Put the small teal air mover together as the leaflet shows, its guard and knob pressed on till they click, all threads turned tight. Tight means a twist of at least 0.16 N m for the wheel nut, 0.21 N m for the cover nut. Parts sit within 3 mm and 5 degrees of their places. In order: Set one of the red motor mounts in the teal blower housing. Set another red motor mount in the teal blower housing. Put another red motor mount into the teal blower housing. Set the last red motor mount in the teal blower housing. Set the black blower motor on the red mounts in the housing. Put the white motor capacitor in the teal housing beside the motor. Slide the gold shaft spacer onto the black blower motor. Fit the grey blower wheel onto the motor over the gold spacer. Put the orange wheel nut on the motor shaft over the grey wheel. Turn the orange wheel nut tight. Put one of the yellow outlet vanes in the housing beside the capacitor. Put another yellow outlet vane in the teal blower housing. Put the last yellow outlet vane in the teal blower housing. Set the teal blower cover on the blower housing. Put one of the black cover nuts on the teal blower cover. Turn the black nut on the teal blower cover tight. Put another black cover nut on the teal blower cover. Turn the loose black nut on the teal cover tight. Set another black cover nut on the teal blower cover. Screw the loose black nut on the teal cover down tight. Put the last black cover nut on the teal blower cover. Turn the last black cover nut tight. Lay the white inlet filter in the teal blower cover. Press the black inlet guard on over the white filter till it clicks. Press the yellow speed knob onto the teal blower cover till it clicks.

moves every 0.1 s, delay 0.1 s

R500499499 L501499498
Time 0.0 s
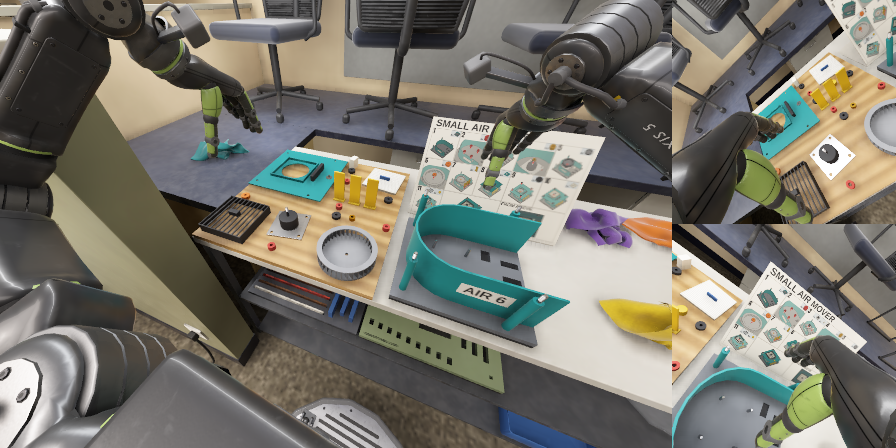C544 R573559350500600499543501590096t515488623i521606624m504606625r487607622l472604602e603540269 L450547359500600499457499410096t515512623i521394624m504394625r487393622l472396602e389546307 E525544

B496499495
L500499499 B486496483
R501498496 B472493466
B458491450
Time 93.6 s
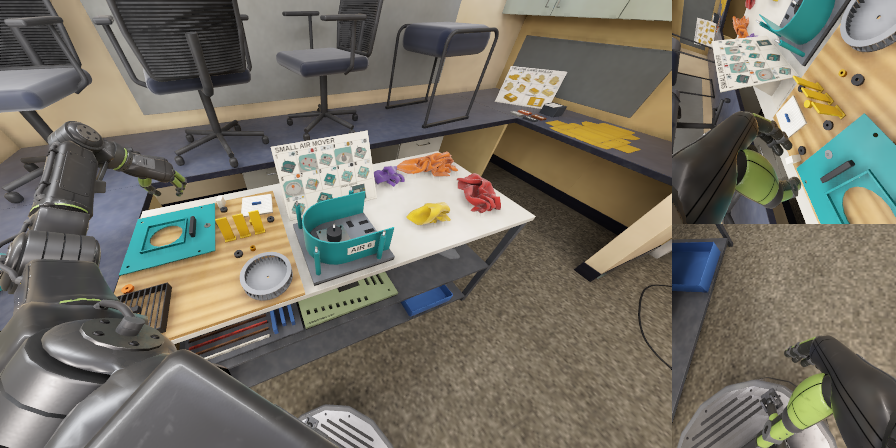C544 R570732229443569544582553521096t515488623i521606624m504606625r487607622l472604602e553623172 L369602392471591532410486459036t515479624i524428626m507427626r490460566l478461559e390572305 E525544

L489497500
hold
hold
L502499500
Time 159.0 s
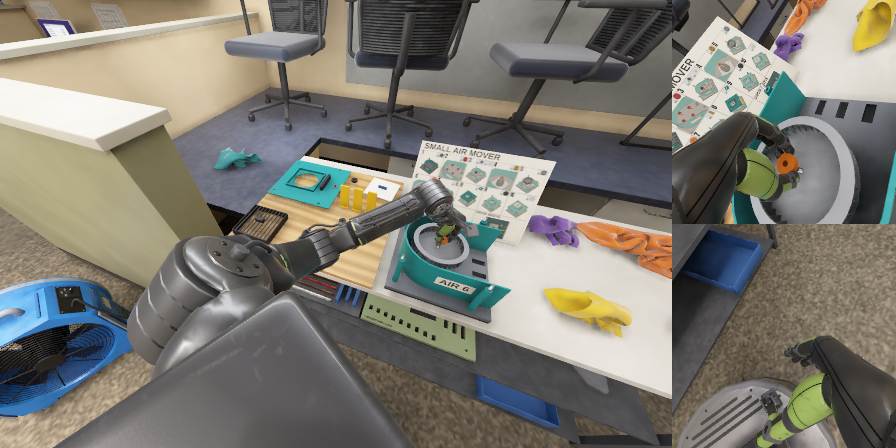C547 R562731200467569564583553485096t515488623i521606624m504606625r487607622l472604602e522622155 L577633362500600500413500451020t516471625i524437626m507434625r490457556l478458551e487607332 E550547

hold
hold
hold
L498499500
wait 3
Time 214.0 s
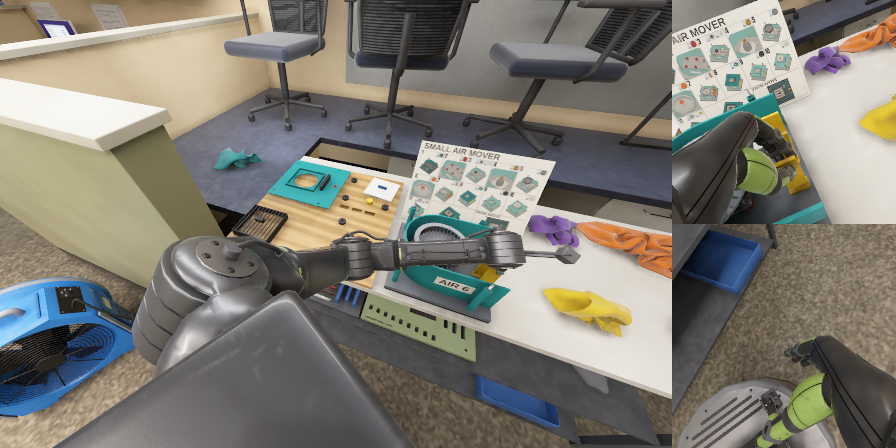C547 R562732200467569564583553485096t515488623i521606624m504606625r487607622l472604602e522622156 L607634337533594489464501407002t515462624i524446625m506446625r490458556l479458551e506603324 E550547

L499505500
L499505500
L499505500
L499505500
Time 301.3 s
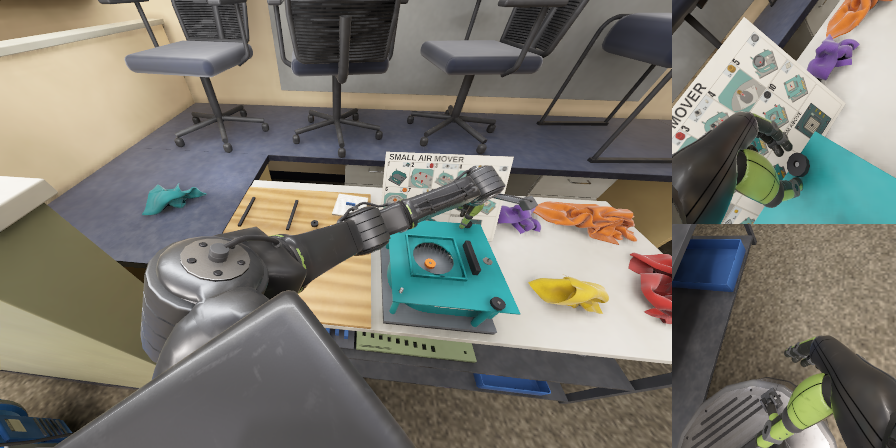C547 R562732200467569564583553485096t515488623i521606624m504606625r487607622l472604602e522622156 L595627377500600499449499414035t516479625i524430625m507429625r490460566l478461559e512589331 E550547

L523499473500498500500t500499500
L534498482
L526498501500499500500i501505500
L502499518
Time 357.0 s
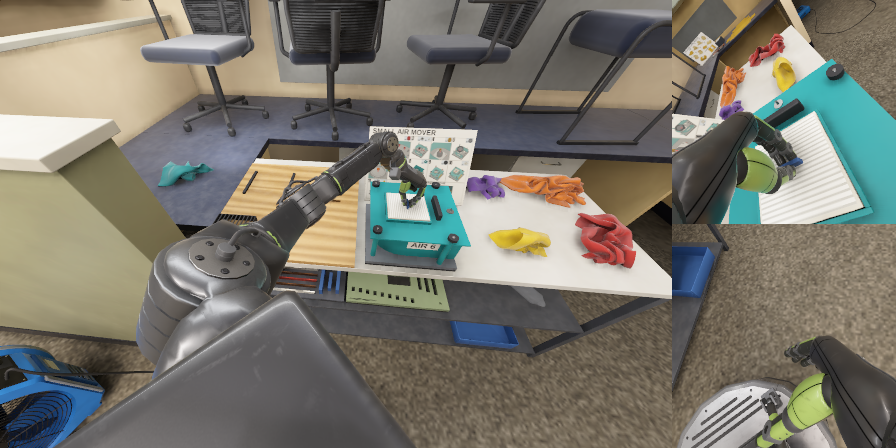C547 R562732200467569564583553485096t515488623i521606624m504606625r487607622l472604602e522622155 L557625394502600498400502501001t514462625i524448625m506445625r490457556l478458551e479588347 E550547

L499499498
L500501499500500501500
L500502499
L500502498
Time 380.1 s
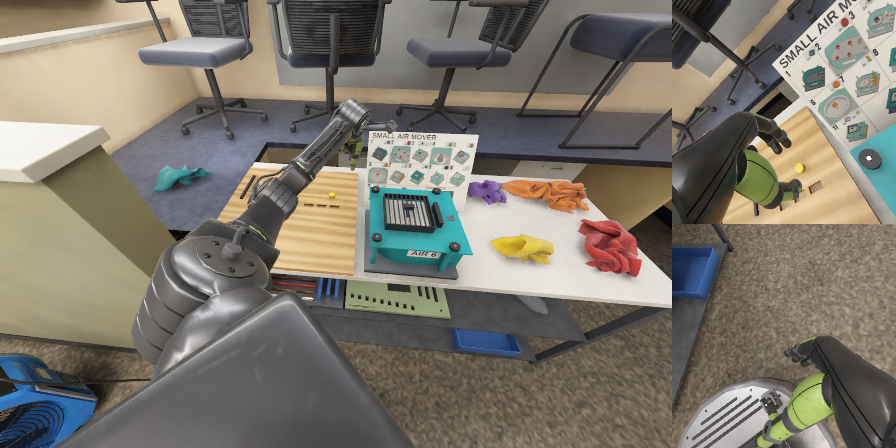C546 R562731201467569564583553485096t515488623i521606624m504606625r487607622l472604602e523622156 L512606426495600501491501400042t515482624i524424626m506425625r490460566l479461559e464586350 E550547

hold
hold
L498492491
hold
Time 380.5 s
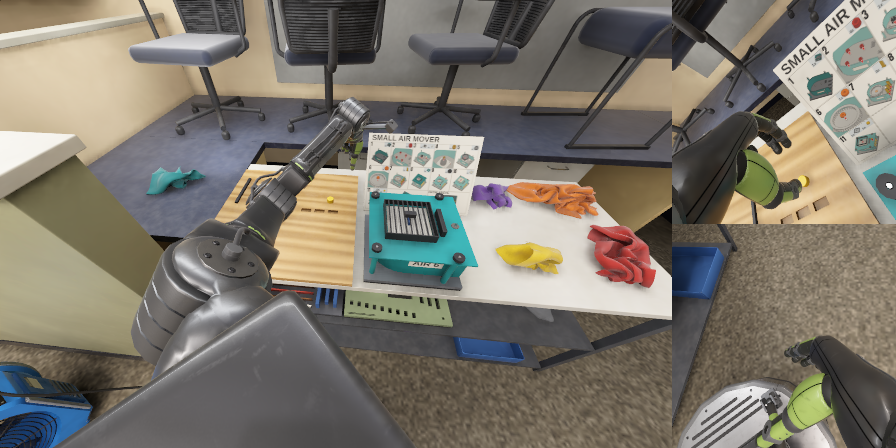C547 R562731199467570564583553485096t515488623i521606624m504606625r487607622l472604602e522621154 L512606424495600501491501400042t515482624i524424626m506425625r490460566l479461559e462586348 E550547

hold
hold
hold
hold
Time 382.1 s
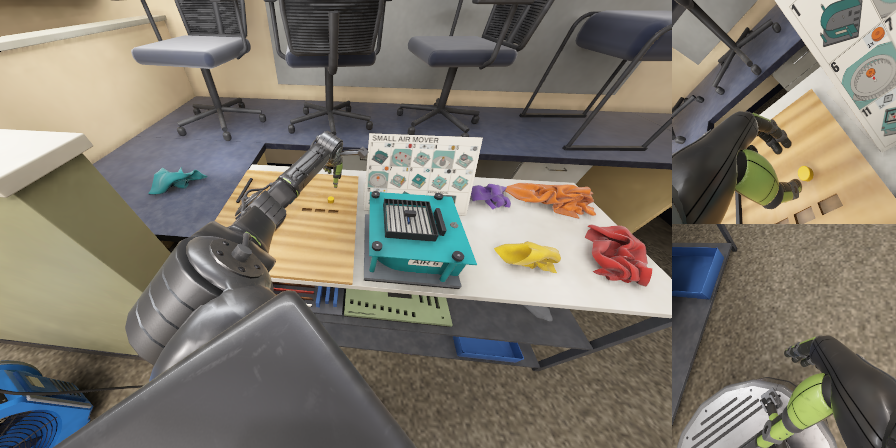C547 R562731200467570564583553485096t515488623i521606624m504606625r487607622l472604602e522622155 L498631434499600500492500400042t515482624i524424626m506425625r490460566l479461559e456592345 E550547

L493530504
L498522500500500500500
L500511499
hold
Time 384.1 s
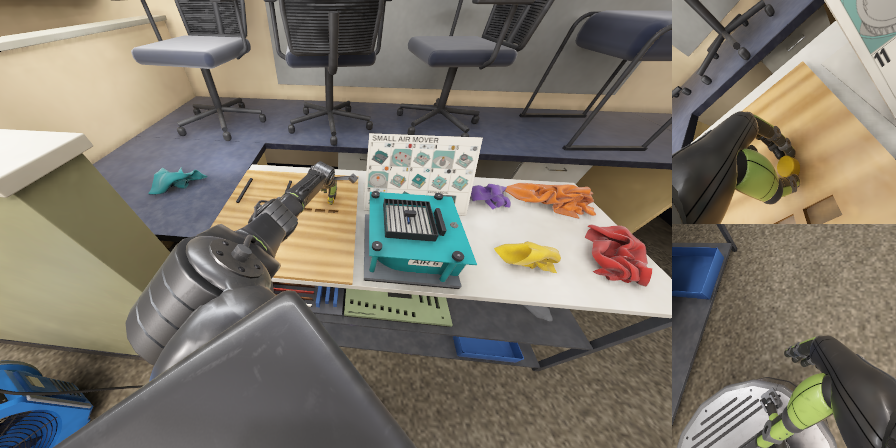C547 R562731200467570564583553485096t515488623i521606624m504606625r487607622l472604602e522622155 L492657438500600501492501400023t515475625i524440626m507434626r490460566l479461559e462596343 E550547

Lt501488498i499501499m500504499l501500497
Li499503499m500504499r500500497
Lt501489497i499505498m499505498r500500497l501499497
Lt501489497m499506498r500500497
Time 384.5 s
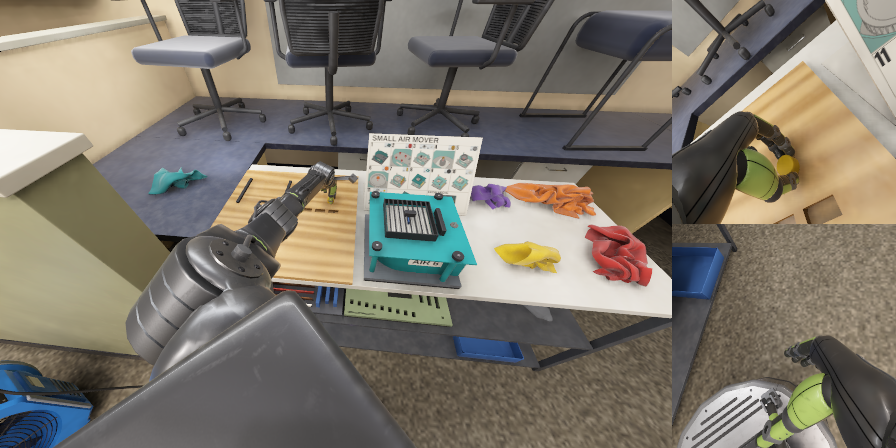C547 R562731200467570564583553485096t515488623i521606624m504606625r487607622l472604602e522622155 L492657438500600501492501400021t515472625i524439626m507434626r490460563l479461557e462596343 E550547

Ll500500498
Lr500500497l500500498
Ll500500498
hold
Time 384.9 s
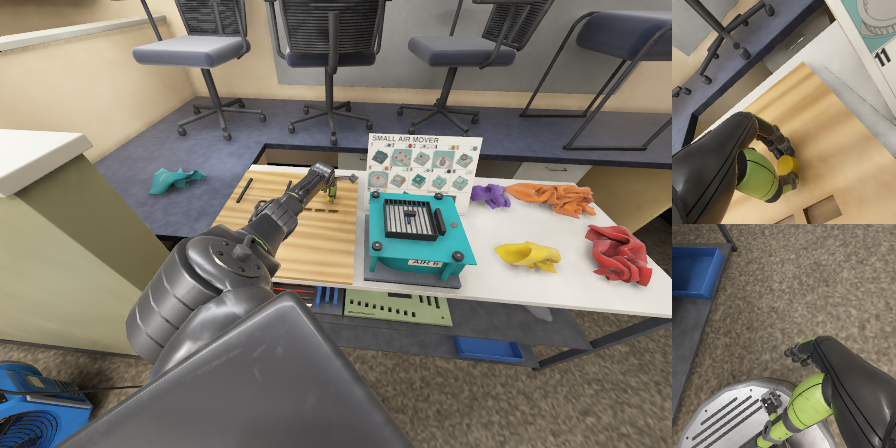C547 R562731200467569564583553485096t515488623i521606624m504606625r487607622l472604602e522622155 L492657438500600501492501400020t515472624i524439625m506435625r490460559l479460554e462596343 E550547

Lr500499498l500499498
L500497499
L500489499
L500478500m500506498r499499499l500499499
L500465500
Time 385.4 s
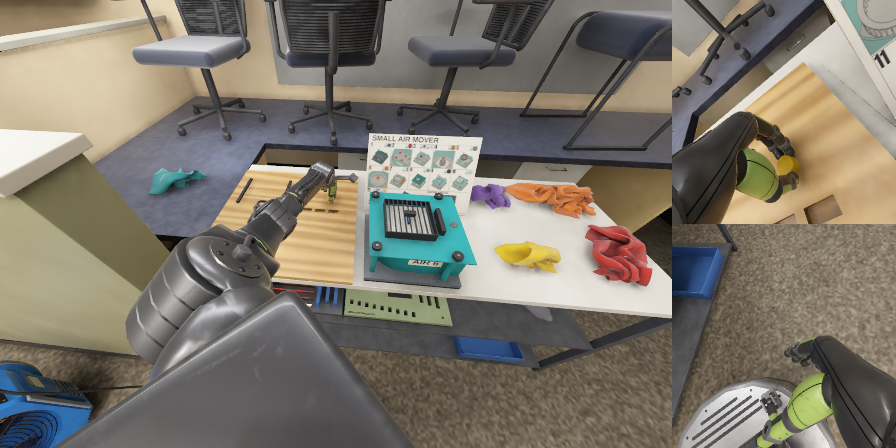C547 R562731200467570564583553485096t515488623i521606624m504606625r487607622l472604602e522622155 L492656437500600501492501400020t515472624i524439625m506435625r491459557l479459552e461596343 E550547

L501456498
L504449496t500488497m500507498r500498499
L510449493t500486496i499506498m500507497
L520452488499503500500t501485496i499507498m500508497
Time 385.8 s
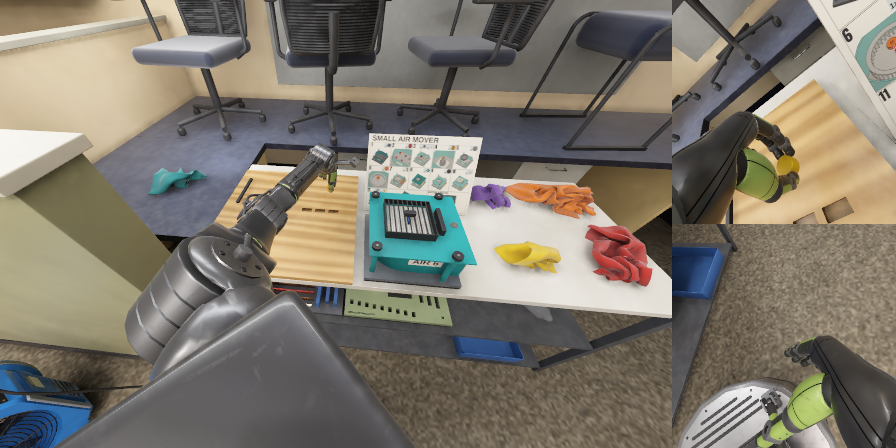C547 R562731200467570564583553485096t515488623i521606624m504606625r487607622l472604602e522622155 L493638437500600501492501400020t515472624i524439625m506435625r490458556l478459551e456593344 E550547

L529460482499506500500t501484495e500491505
L537471476500508500500m500509497
L541480473500510500500
L544488471499510500500
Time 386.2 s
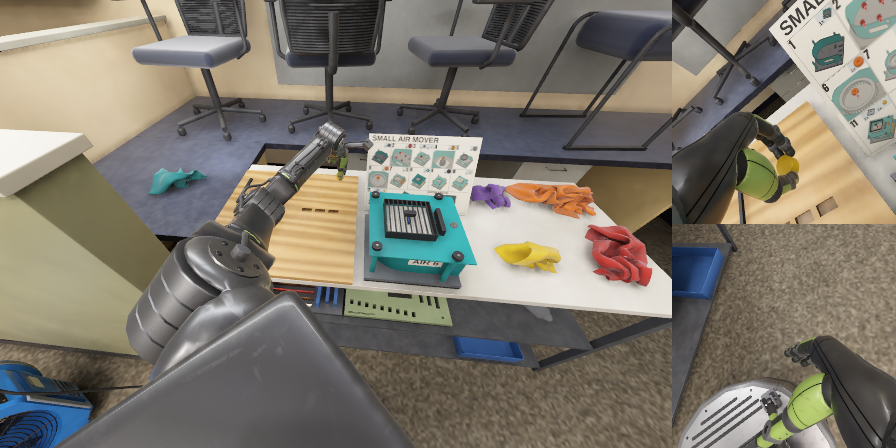C547 R562731200467569564583553485096t515488623i521606624m504606625r487607622l472604602e522622155 L504622430500600501485501401019t514471624i524439625m506435625r490457556l478459551e456590346 E550547

L545491471499510500500
L546492471500510500500t501490498i499504499m500507498
L545492470500510500500
L545492470500509500500m500507497
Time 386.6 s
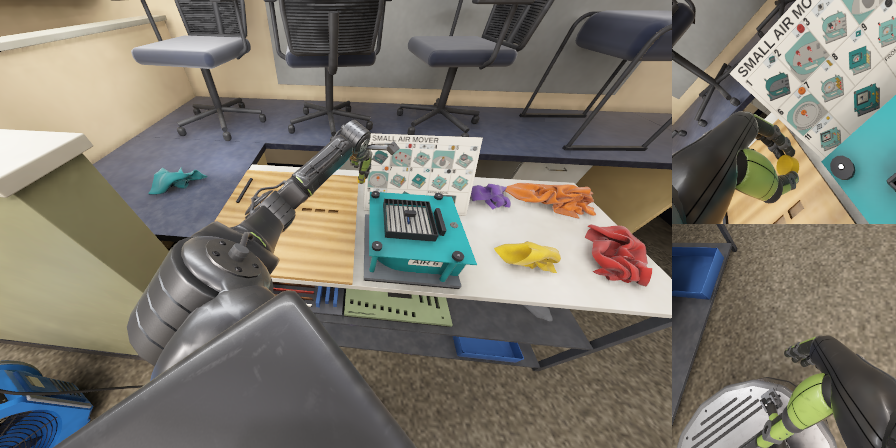C547 R562731200467570564583553485096t515488623i521606624m504606625r487607622l472604602e522622155 L523618418500600501470501405019t514471624i524439625m506434626r490457556l478459551e462592346 E550547

L545492470500509500500t501489497
L545492470499509500500
L545492471499510500500
L545491471500510500500
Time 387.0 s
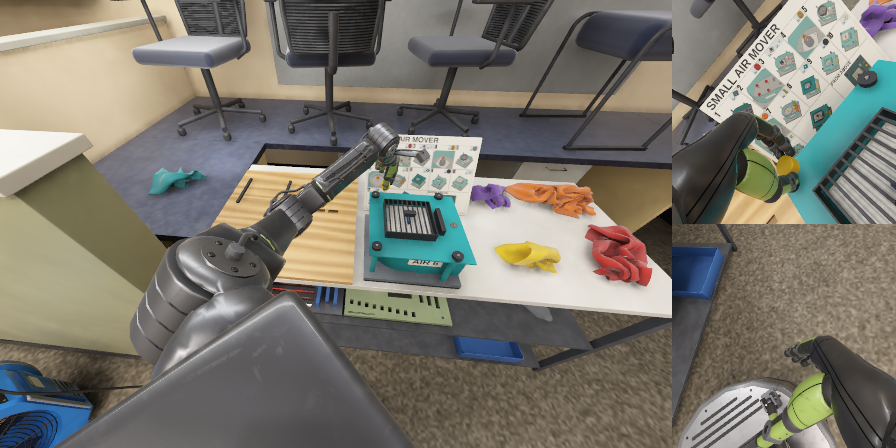C547 R562731200467570564583553485096t515488623i521606624m504606625r487607622l472604602e522622155 L542615406500600500458500409020t515472624i524439625m507435625r490457556l478459551e472594345 E550547

L545492470500509500500
L545492470500509500500
L544492471500510499500
L544492471500510499500
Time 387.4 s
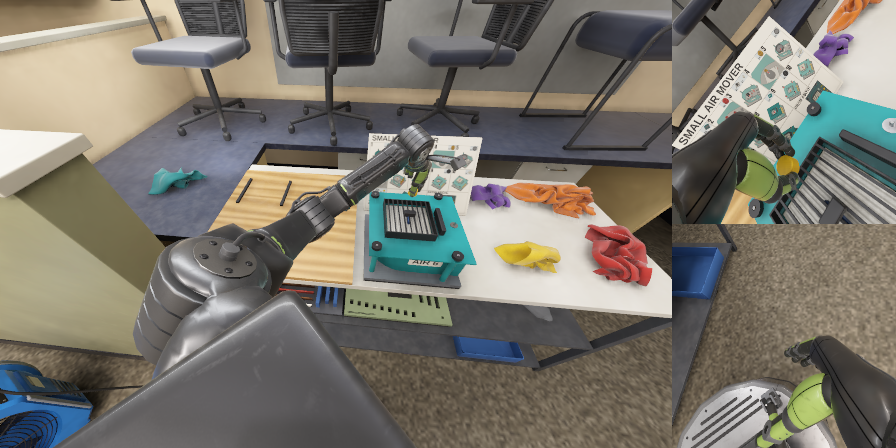C547 R562731200467569564583553485096t515488623i521606624m504606625r487607622l472604602e522622155 L561612394499600500445500416020t515472624i524439625m507435625r490457556l478459551e485593343 E550547

L544492470500509500500
L544494470500509500500
L541499472500509500500e527492491
L531514479501507500500
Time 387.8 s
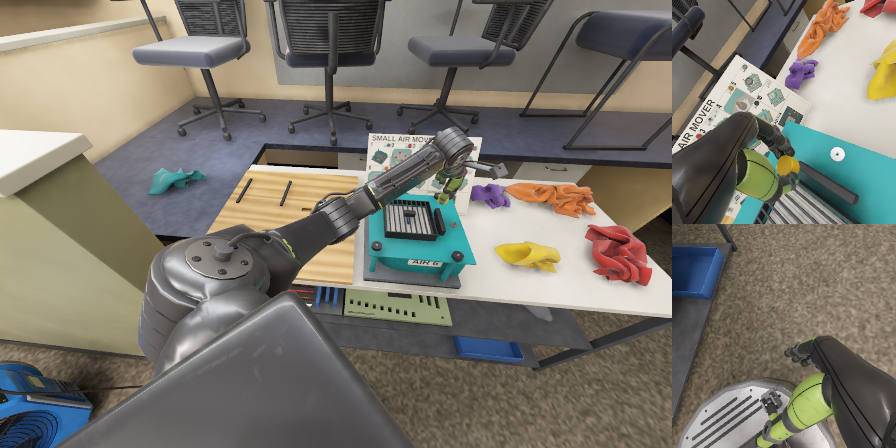C547 R562731200467569564583553485096t515488623i521606624m504606625r487607622l472604602e522622155 L580610381499600500434499425020t515472624i524439625m507435625r490457556l478459551e499591339 E550547

L519528487501504499500t502488497
L508532493500502499500t502486496i499505498m499508497
L501525498t501488497m499507498
L498513500t501489497i499504499
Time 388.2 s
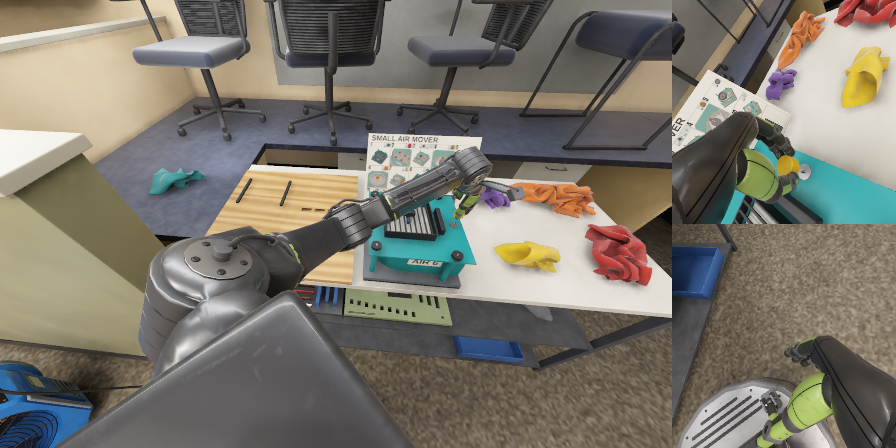C547 R562731200467569564583553485096t515488623i521606624m504606625r487607622l472604602e522622155 L590619375499600500429500430020t515472624i524439625m507435625r490457556l478459551e504592335 E550547

hold
hold
hold
hold
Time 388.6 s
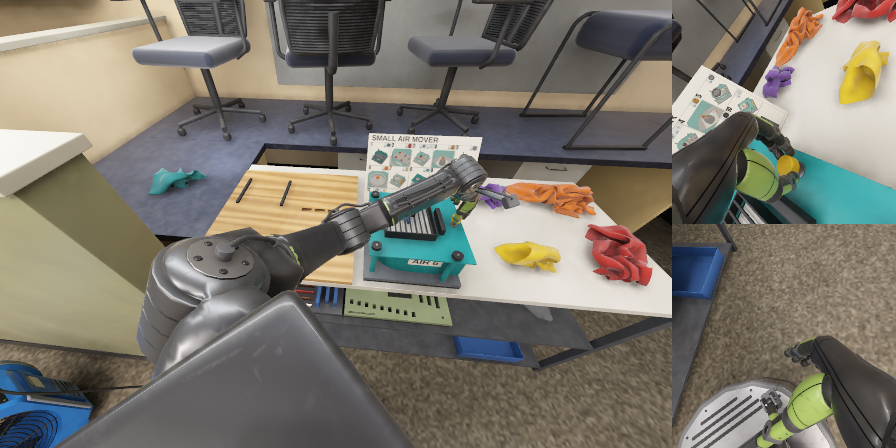C547 R562731200467569564583553485096t515488623i521606624m504606625r487607622l472604602e522622155 L590623375500600500429500430020t515472624i524439626m506435626r490457556l478459551e503594335 E550547

hold
L498499501
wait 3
L500499499500500501500
hold
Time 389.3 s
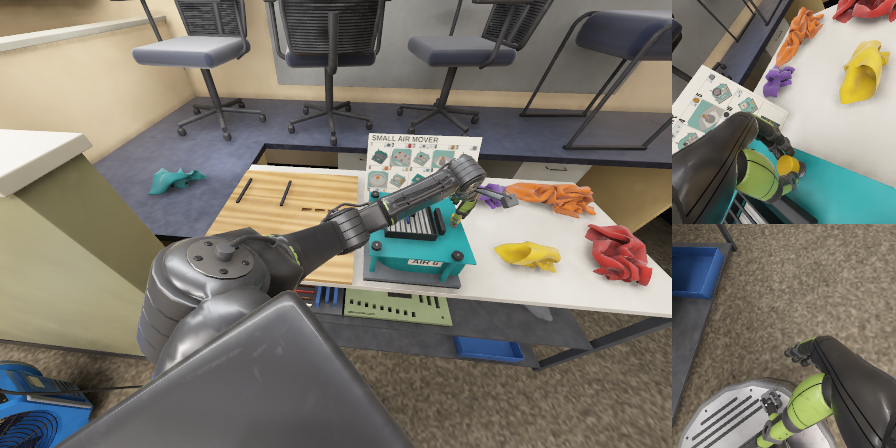C547 R562731200467569564583553485096t515488623i521606624m504606625r487607622l472604602e522622155 L590623375500600500429500430020t515472624i524439626m506435626r490457556l478459551e503594335 E550547

L501498499500500502500
L501498499499500502500t500489497m500507497
L500500499
L499503499500500501500
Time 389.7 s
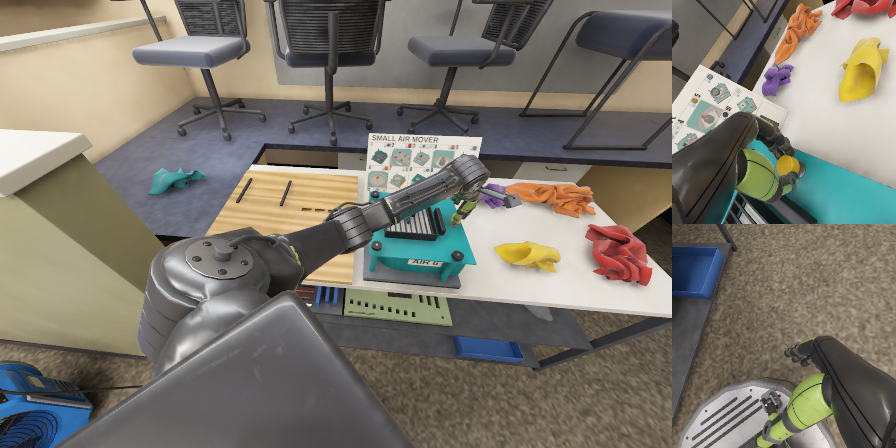C547 R562731200467569564583553485096t515488623i521606624m504606625r487607622l472604602e522622155 L590623375497600500429498430020t515472624i524439626m506435626r490457556l478459551e505593335 E550547

L499504499
L500504499
L499505499
L499504500
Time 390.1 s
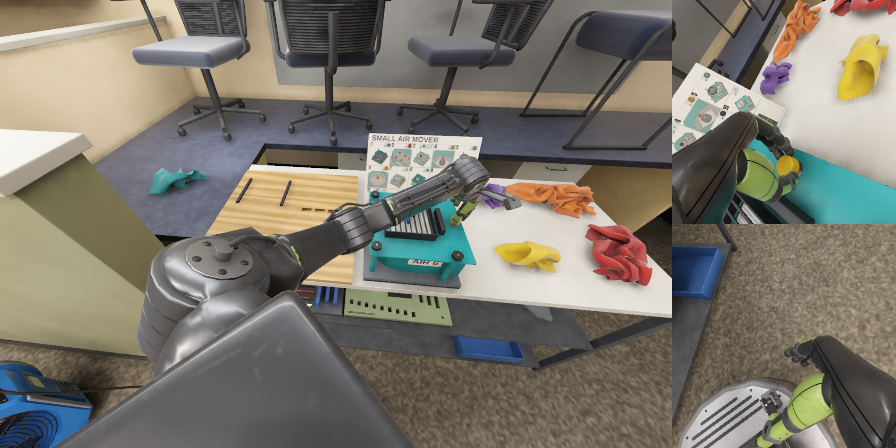C547 R562731200467569564583553485096t515488623i521606624m504606625r487607622l472604602e522622155 L590624375496600499429497430020t515472624i523439626m506435625r490457556l478459551e505593334 E550547

L499502500
L499502500
hold
L499500500
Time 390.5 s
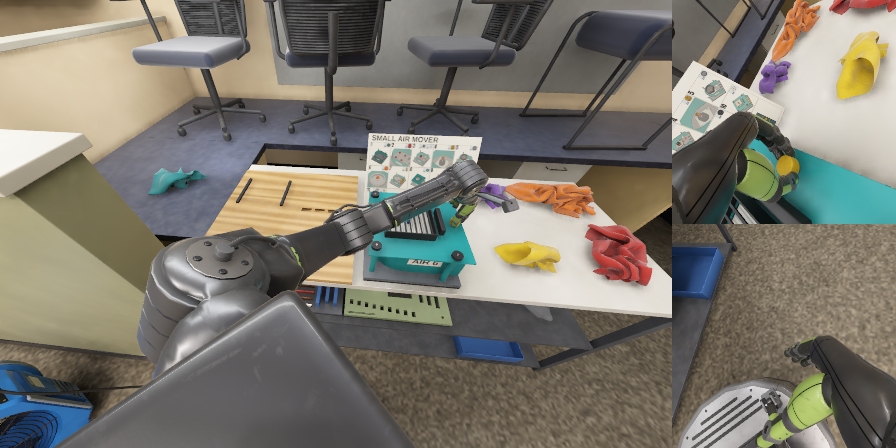C547 R562731200467569564583553485096t515488623i521606624m504606625r487607622l472604602e522622155 L590626375496600499429497430020t515472624i523439626m506435625r490457556l478459551e505594334 E550547

hold
hold
L499500500t500482495i499508497m500510496r500500501l500500501
L499502500t501473491i498512496m500514494
L499504500t501473490
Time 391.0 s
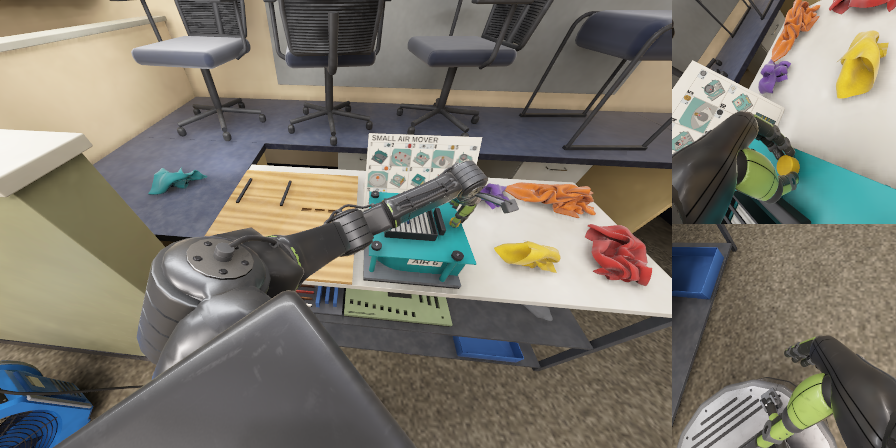C547 R562731200467569564583553485096t515488623i521606624m504606625r487607622l472604602e522622155 L590627375496600500429497430020t515472624i524439625m506435625r490457556l478459551e505594334 E550547

L499504500t502470489i498512496m499515494r500500499
L499505500t503467487i498514495m499517493l500500499
L499506500t504464484i497515494m499519491
L498507501t505462483i497515494m499520491
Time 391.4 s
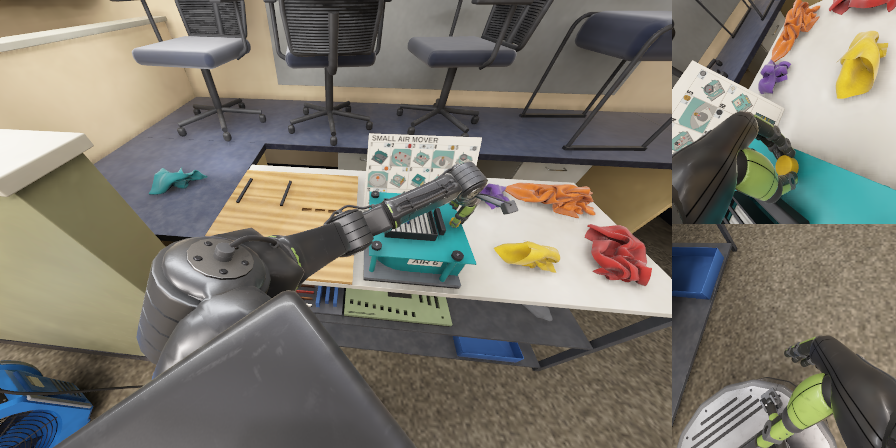C547 R562731200467569564583553485096t515488623i521606624m504606625r487607622l472604602e522622155 L591627375497600500429498430018t514471624i524442625m506436625r490457556l478459551e505594334 E550547

L498508501
L498509501
L498509501
L498509501
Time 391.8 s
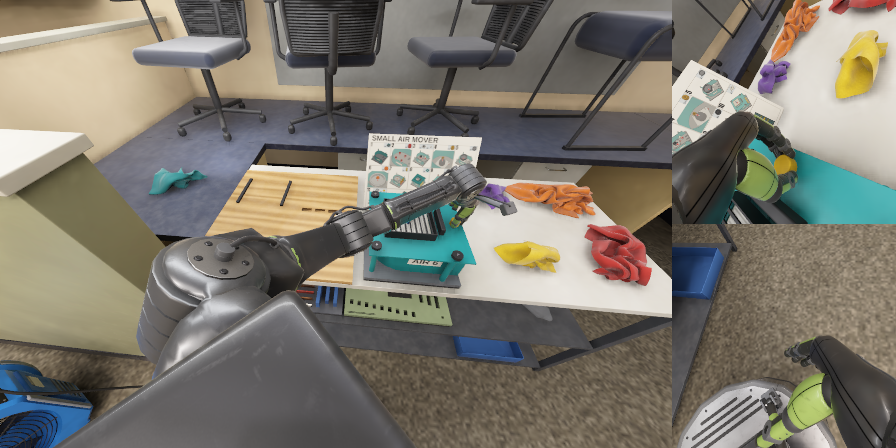C547 R562731200467569564583553485096t515488623i521606624m504606625r487607622l472604602e522622155 L591628375497600500429498430016t514470624i523442625m507436625r490457556l478459551e505595334 E550547

L498510501
L498512501
L498513501
L498513501
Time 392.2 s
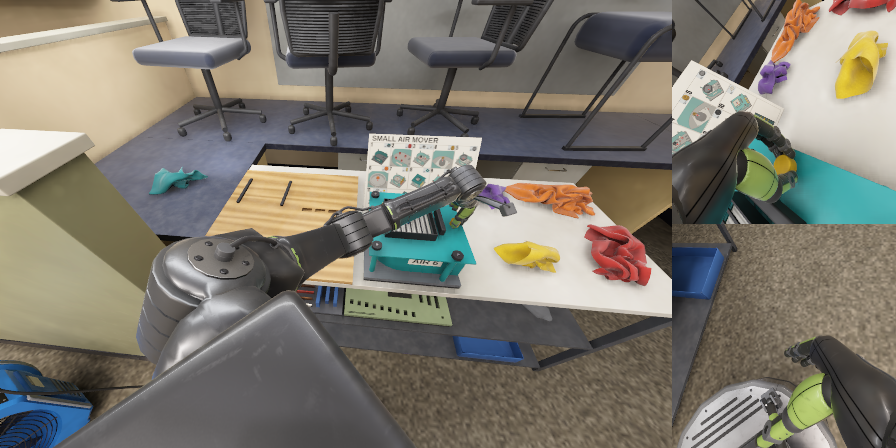C547 R562731201467569564583553485096t515488623i521606624m504606625r487607622l472604602e522622156 L591628375498600500429499430016t514470624i523443625m507436624r490457556l478459551e505595334 E550547

hold
hold
L498509502498500502500
L498506502498500503500
L498503502
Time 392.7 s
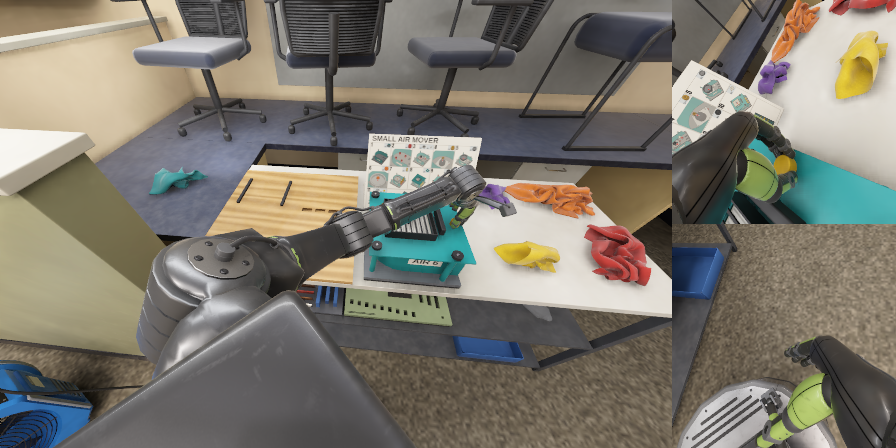C547 R562731201467569564583553485096t515488623i521606624m504606625r487607622l472604602e522622156 L591628375497600500429498430016t514470624i523443624m507436624r490457556l478459551e505595334 E550547

L498500501
hold
hold
L498500501t503473490i498509497m499513495
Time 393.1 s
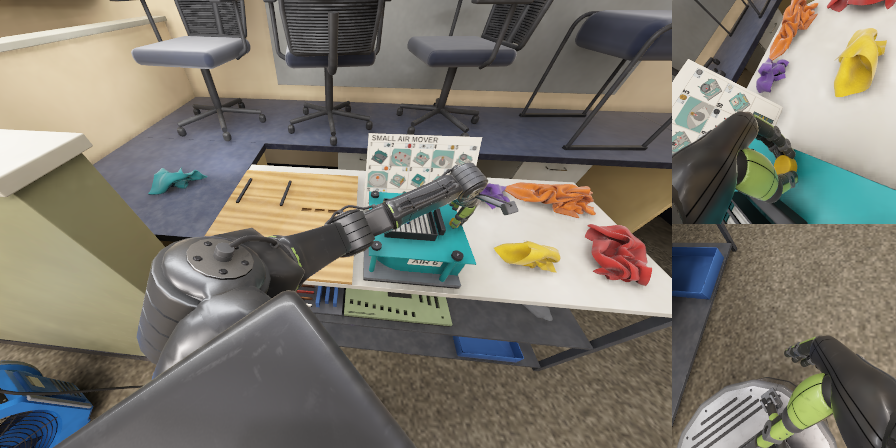C547 R562731200467569564583553485096t515488623i521606624m504606625r487607622l472604602e522622155 L591628375495600499429496430016t514471624i523443624m507437624r490457556l478459551e505594333 E550547

Lt501490498i499503499m500505499
Lt500501500i500499500m500499500
Lt500503500i500497500m500497500
Lt500504499i500495500m500495500
Lt500509499i501485500m500488500r500500503l501501504
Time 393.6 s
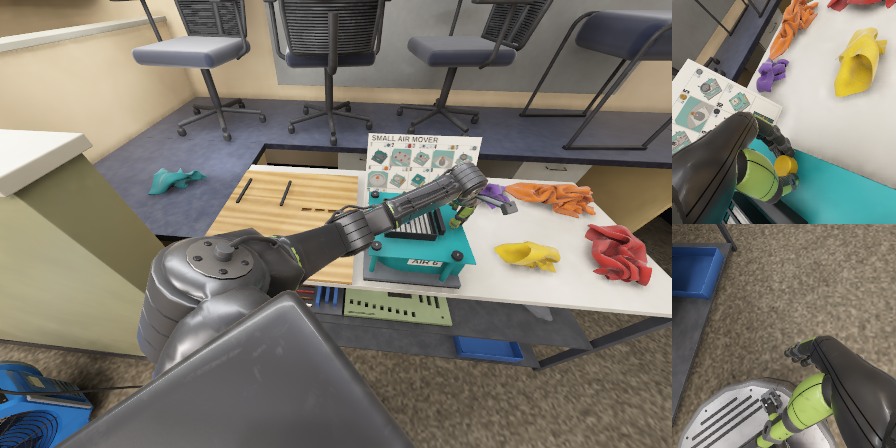C547 R562731200467569564583553485096t515488623i521606624m504606625r487607622l472604602e522622155 L590628375495600499429496430022t514474624i523440625m507434625r490457556l478459551e505594333 E550547

Li500484500m500491500r500501504l500501503
Lt501504500i500489500m500496500r500502507l501502506
L500497499i500497501r500501504l500501503
L500491500i500501501r499499504l500500503
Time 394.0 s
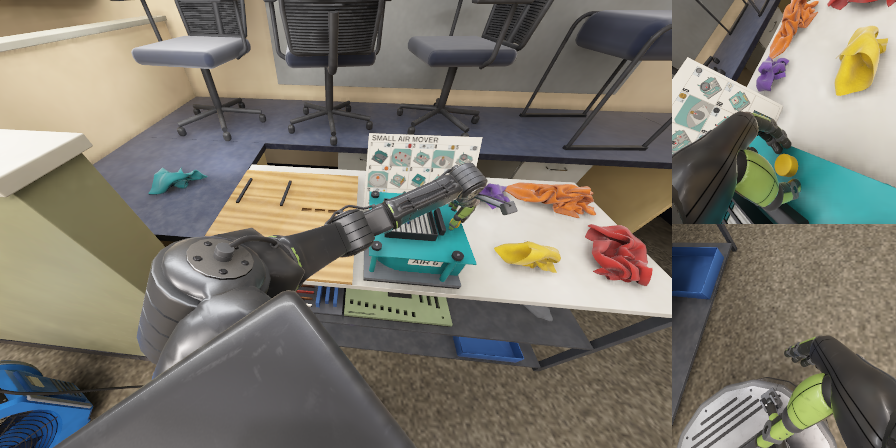C547 R562731200467569564583553485096t515488623i521606624m504606625r487607622l472604602e522622155 L590628375495600499429495430041t515481624i524425625m507425625r490459561l478460555e505594333 E550547

L500482500t500499501r500500502l500500502
L499472500r500500502
L499464500t500506501i500494500m499493501l501500502
L499460500t500515500i500485500m499484501r500500502
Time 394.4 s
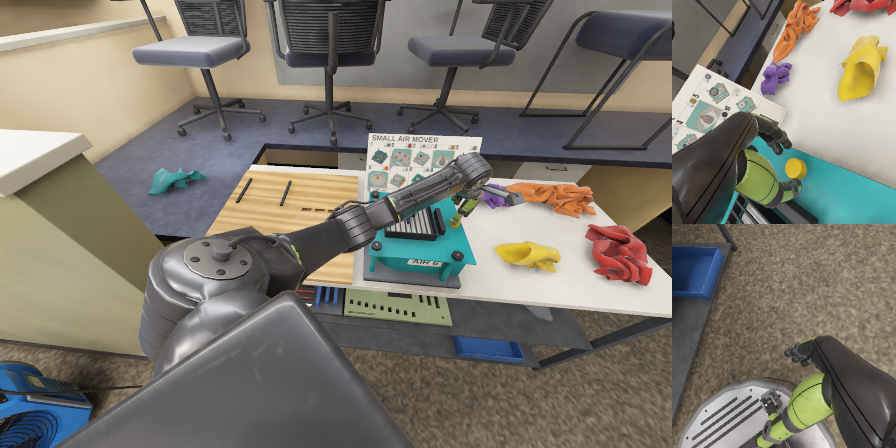C547 R562731200467569564583553485096t515488623i521606624m504606625r487607622l472604602e522622155 L590620375495600499429496430039t515480625i524426626m507426625r490459564l478461558e506592334 E550547

L499461499r500501501l501500501
L499468499r500501501
L500476499r500501501
L499487500
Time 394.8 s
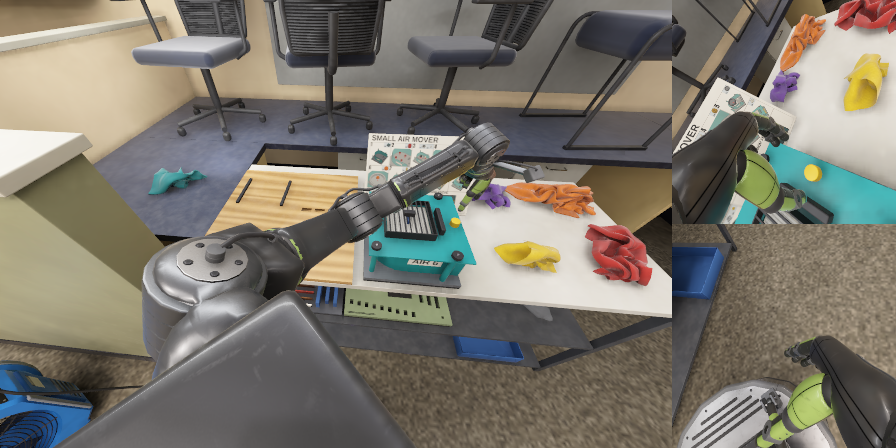C547 R562731200467569564583553485096t515488623i521606624m504606625r487607622l472604602e522622155 L590605375495600499429496430068t515495625i524412626m506411626r490459566l479461559e508585337 E550547

Lt500501500
L499499500
hold
hold
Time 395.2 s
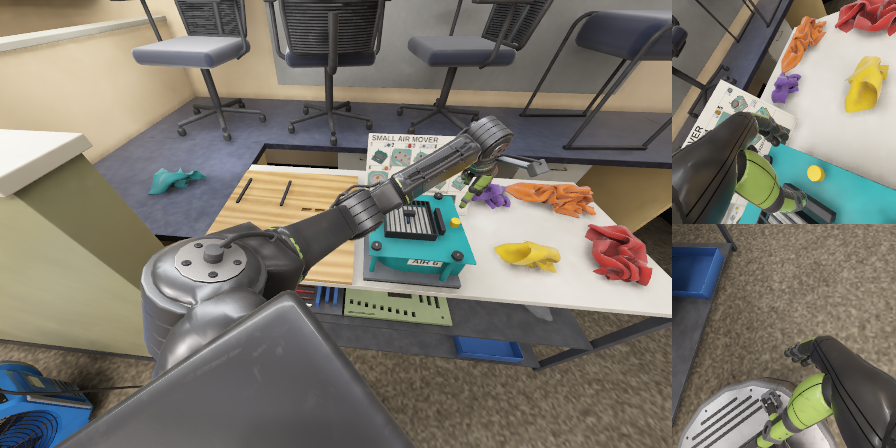C547 R562731200467569564583553485096t515488623i521606624m504606625r487607622l472604602e522622155 L590603375495600498429495430070t515496625i524411626m506411626r490460566l479461559e509583337 E550547

hold
hold
hold
hold
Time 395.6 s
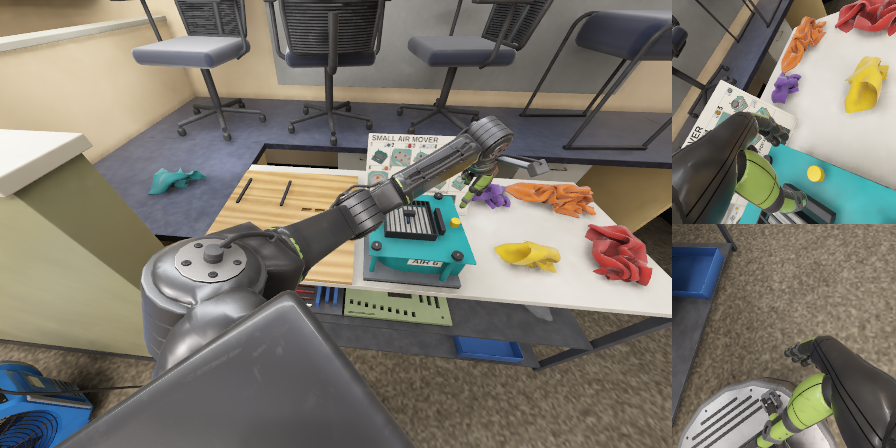C547 R562731200467569564583553485096t515488623i521606624m504606625r487607622l472604602e522622155 L591603375495600499429495430070t515496625i524411626m506411626r490460566l479461559e509583337 E550547

hold
hold
hold
hold
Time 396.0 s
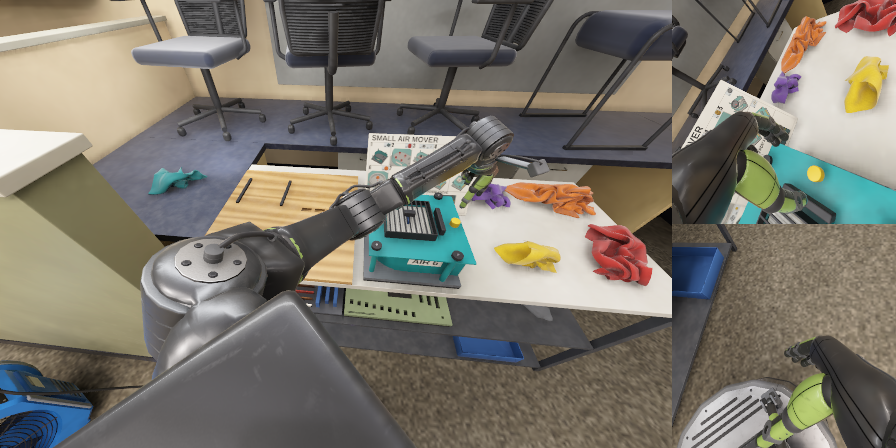C547 R562731200467569564583553485096t515488623i521606624m504606625r487607622l472604602e522622155 L591603375495600499429495430070t515496625i524411626m506411626r490460566l479461559e509583337 E550547

done
